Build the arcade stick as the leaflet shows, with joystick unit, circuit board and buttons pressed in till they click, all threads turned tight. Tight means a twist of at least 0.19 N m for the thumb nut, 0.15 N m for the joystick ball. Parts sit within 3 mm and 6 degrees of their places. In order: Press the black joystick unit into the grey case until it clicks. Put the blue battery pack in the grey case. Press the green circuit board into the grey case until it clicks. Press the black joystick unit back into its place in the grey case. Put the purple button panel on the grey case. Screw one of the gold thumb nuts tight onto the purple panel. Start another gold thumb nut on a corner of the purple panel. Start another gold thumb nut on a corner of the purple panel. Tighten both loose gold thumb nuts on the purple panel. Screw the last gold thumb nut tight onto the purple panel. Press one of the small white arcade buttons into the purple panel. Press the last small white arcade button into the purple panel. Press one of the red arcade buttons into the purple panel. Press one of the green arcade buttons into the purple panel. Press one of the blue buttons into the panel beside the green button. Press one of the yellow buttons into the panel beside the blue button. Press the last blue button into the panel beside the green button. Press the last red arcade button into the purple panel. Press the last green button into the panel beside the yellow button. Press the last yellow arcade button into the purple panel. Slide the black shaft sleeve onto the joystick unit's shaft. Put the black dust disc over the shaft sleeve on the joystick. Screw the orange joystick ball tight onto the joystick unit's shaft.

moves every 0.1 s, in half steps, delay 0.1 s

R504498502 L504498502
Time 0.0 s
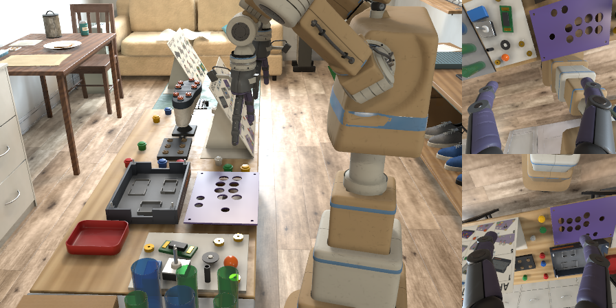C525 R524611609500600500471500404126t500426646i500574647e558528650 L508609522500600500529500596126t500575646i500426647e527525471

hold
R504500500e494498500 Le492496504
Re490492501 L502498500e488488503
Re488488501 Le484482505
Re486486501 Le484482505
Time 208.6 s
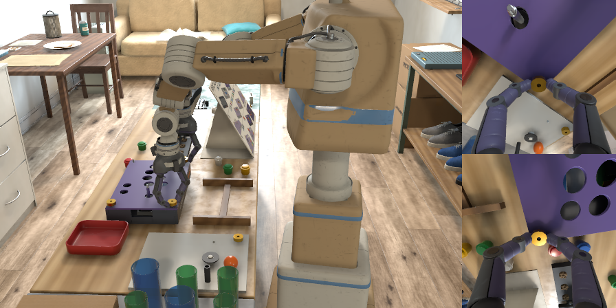C525 R462668605501600500410501544019t500482646i500517646e510585622 L459668537500600500588500548019t500518645i500482647e479561500

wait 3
Rt500507498i500490497 Lt500494498i500510497
Rt500499500i500499500 Lt500499500i500501500
Rt500498500i500502500 Lt500502500i500498500
Rt500496500i500504500 Lt500504500i500496500
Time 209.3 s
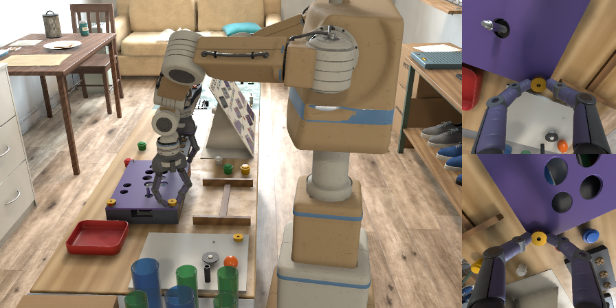C525 R462668605500600500416500554021t500480647i500518647e510586623 L459668537500600500593500537021t500518646i500481647e479560500

Rt500494499i500507499 Lt500506500i500494499
Ri500505500
Rt500497499 Li500497499
Li500499500
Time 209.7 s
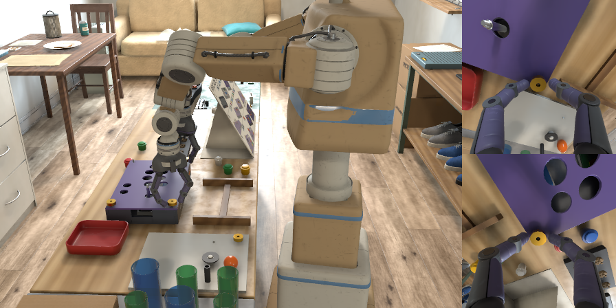C525 R462668605500600500416500554032t500475646i500523646e510586623 L459668537500600500593500537031t500524646i500476647e479560500

R506496500500476500500t500501500 L502496500500476500500
R506496500500432500500 L502496500500432500500
R506496498500398500500 L502498498500398500500
R506498498500388500500 L502498498500386500500i500501500
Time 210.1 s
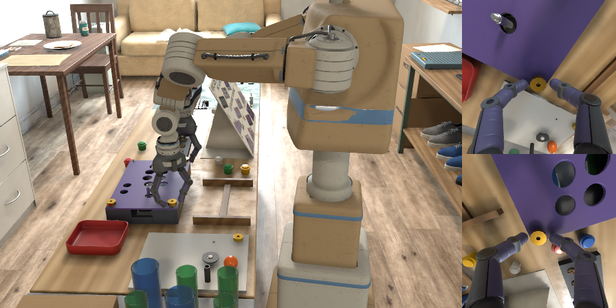C525 R462668605500600500406500535033t500475646i500524646e510585623 L459668538500600500583500556033t500525646i500475646e479561500

R506496498500384500500 L502498498500384500500
R506496500500386500500 L504498498500386500500
R506496500500388500500 L504496498500388502500
R506496500500386500500 L504496500500386502500
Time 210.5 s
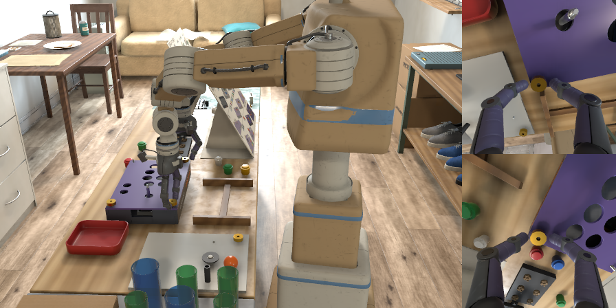C525 R462668605500600500410500455032t500475646i500524646e509583622 L459668537501600500515500599033t500525646i500476646e478567497

R506494500500386500500 L502498498500386500500
R506496500500388500500 L502498498500388500500
R506496498500386500500 L502496498500386500500
R506496498500384500500 L504498498500384500500
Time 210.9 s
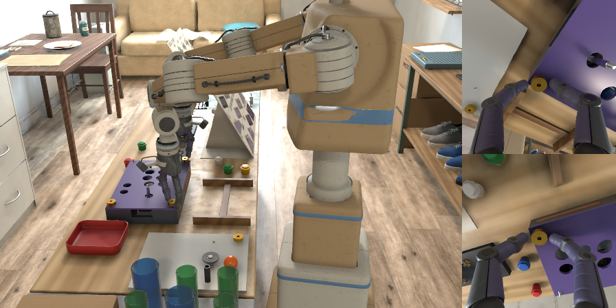C525 R462668605500600500471500404032t500475646i500524646e509582622 L459668537500600500438500579033t500525646i500476646e478572494

R506496500500386500500 L504498498500386500500
R506496500500384500500 L504498500500386500500
R506496500500386500500 L504496500500388500500e502506506
R506496500500386500500 L504498498500386500500e500496508
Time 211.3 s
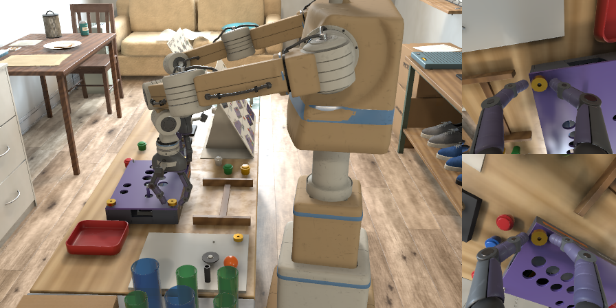C525 R462668605500600500560500420032t500475646i500524646e508579622 L459668537500600500400500497033t500525646i500476646e479577493

R506496500500388500500 L502496500500386500500
R506496500500388502500 L502496500500386500500e502502508
R506496498500386500500 L504498498500386500500e500498508
R504496500500386500500 L504496500500386500500e500496506
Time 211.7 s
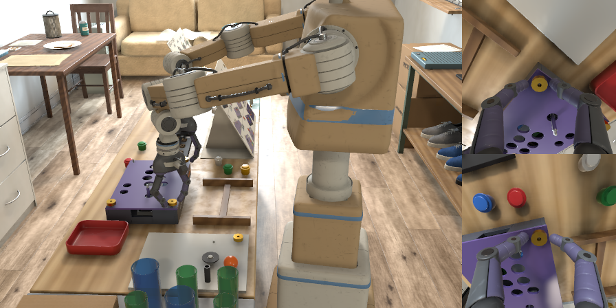C525 R462668605500600500598500479032t500475646i500524646e508577623 L459668537500600500427500432033t500525646i500476646e479577493

R504496500500386500500 L504496498500386500500
R506496500500386500500e496478498 L502496498500386500500e502502506
R506496500498388500500 L502498498500386500500e502496506
R506496500500390500500 L504496500500388500500e502498506
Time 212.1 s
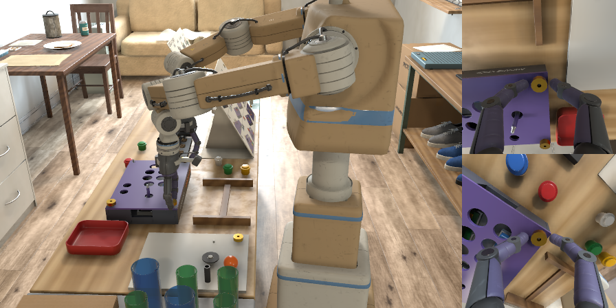C525 R462668605500600500575500566032t500475646i500524646e506572624 L459668537500600500511500401033t500525646i500476646e479577493

R504496500500388500500 L504498498500386500500e502502504
R504496500500386500500 L504498498500384500500e502500504
R504496500498410500500 L502496498500386500500e502500504
R504496500498454500500 L502496500500388502500
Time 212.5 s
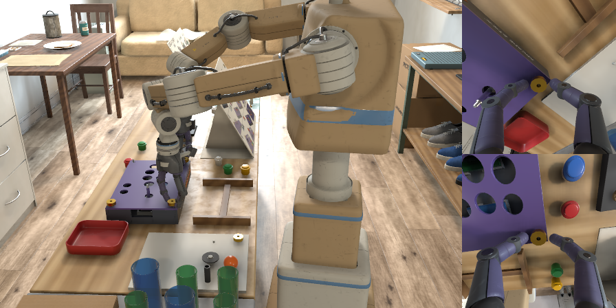C525 R462668605500600500513500599032t500475646i500524646e506569623 L459668537500600500574500433033t500525646i500476646e479577493

R504498500 L504498500500410502500
L504498498500454500500
hold
hold
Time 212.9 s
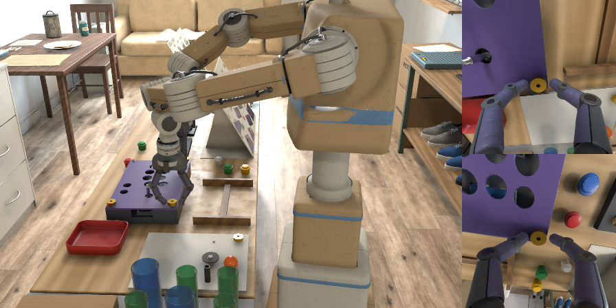C525 R462668605501600500493500600032t500475646i500524646e506568623 L459668537500600500599500487033t500525646i500476646e480579493

hold
Rt500504500i500495500 Lt500496500i500505500
hold
Rt500504500i500495500 Lt500496500i500505500
Rt500504500i500495500 Lt500496500i500505500
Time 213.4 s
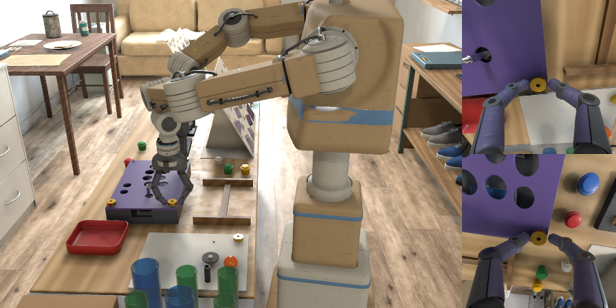C525 R462668605501600500493500600025t500479646i500520647e506568623 L459668537500600500599500487026t500521646i500479647e480579493

Rt500504500i500495500 Lt500496500i500500499
Rt500501500i500499500 Lt500496501i500499500
Rt500505498i500492497 Lt500499500i500505499
Rt500509496i500485494 Lt500494497i500514496
Rt500513495i500481492 Lt500490495i500521492
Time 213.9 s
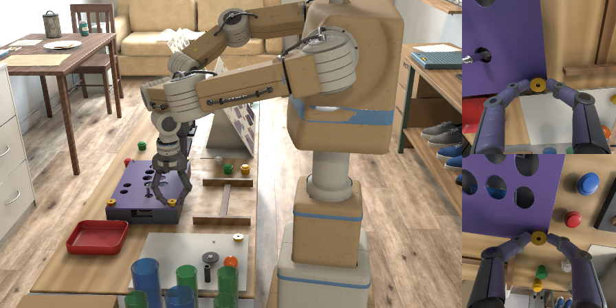C525 R462668605501600500493500600021t500481646i500518647e506568623 L459668537500600500599500487022t500518646i500480647e480579493

Lt500488495i500520492
R504496500500524502500i500481492 L504496498500524500500i500520492
R504496500502566502500 L504496498500568500500
R504496500500596500500 L504496498500600500500e496474508
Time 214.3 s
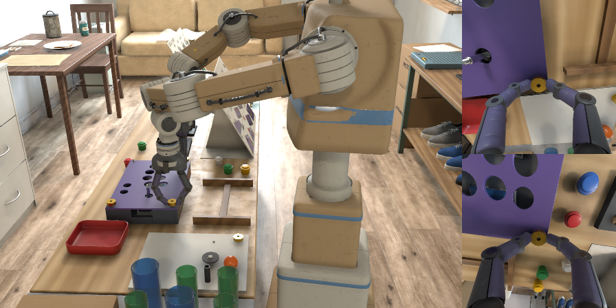C525 R462668605500600500506500600019t500481645i500517646e506569624 L459668537500600500597500474019t500517645i500482646e479578493

R504496500500606500500 L504496498500612500500
R504496500500608500500 L502496498500614500500
R504496500500608500500 L502496498500614500500
R504496500500608500500 L502496500500614500500
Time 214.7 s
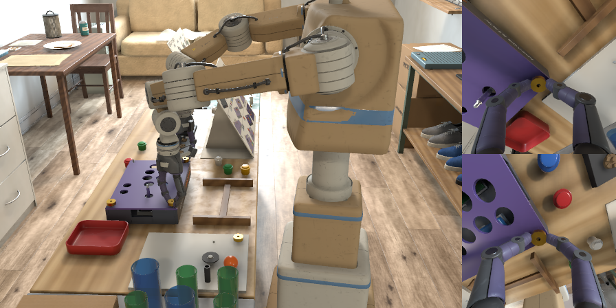C525 R462668605500600500566500575019t500481645i500517646e507572624 L459668537500600500558500418019t500518645i500482646e479574494

R504496500500608500500 L502496500500614500500
R504496500500608500500 L502494500500614500500
R504496500500610500500 L504496500500616500500e501472514
R504496500500608500500 L504496500500612500500
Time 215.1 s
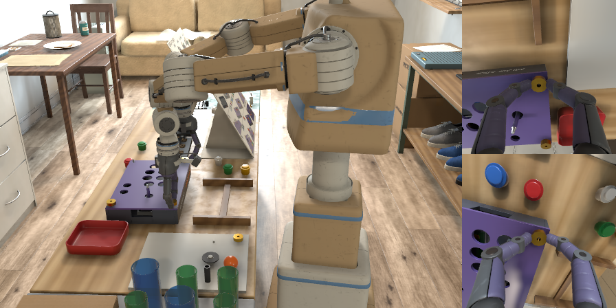C525 R462668605500600500600500506019t500482645i500517646e507576624 L459668537500600500478500402019t500518646i500483646e478570495

R506496500500608500500 L502494500500612500500
R506496500502608500500 L502496500500614500500
R506496500500606500500 L504496500500612500500e501492512
R506494500500608500500 L504494500500614500500t500487495i500518493e502498506
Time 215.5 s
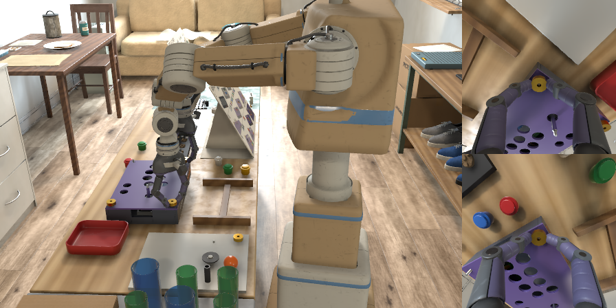C525 R462668605500600500575500434019t500482645i500517646e508579623 L459668537500600500414500449019t500518646i500483646e478564498

R506496500500606500500 L504496500500612500500e502502504
R506496500500606500500 L504496500500612500500e502502506
R506494500500608500500 L504496500500614502500e500506504
R506496500500606500500 L504496500500612502500e502502502
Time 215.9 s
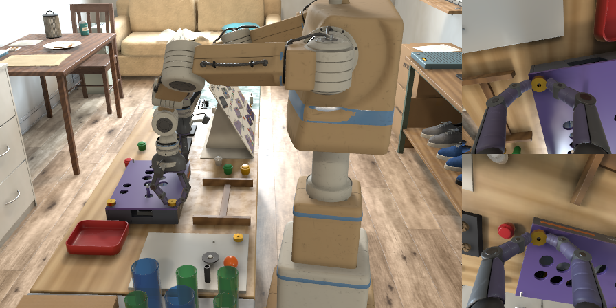C525 R462668605500600500507500400019t500482645i500517646e509581623 L459668537501600500404501529019t500518646i500483646e478564498

R506496500500606500500 L504494500500612500500e502500504
R506494500500606500500 L504494500500614500500e500504504
R506494500500608500500 L504496500500614500500e502506500
R506496500500610500500 L504496500500614500500e502506502
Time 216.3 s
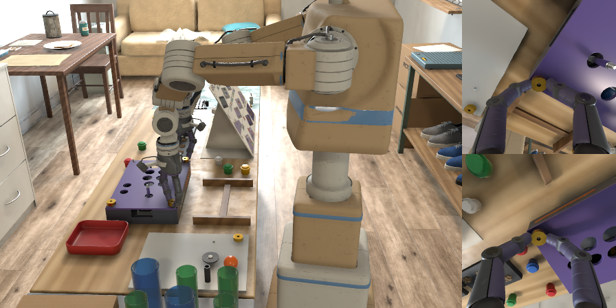C525 R462668605500600500435500424019t500482645i500517646e509583622 L459668537500600500455500589019t500518646i500483646e478564498

R506496500500610502500 L504494500500614500500e500502508
R506494500500608502500 L504494498500616500500e502496504
R506494500500606500500 L504496498500614500500e502498504
R506494500500608500500 L504496500500614500500
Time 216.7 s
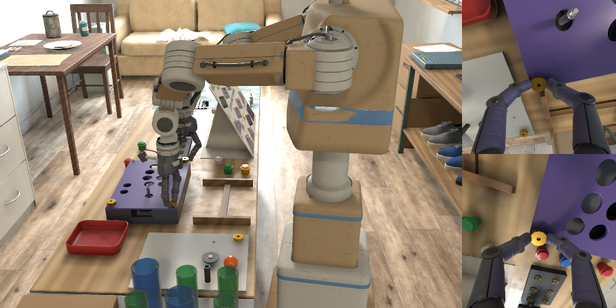C525 R462668605500600500400500492019t500482646i500517646e510584623 L459668537500600500535500594019t500518646i500482646e478564498

R506494500500610500500 L504496498500614500500
R506496500500586502500 L504494498500590500500
R506496498500542502500 L504494498500546500500
hold
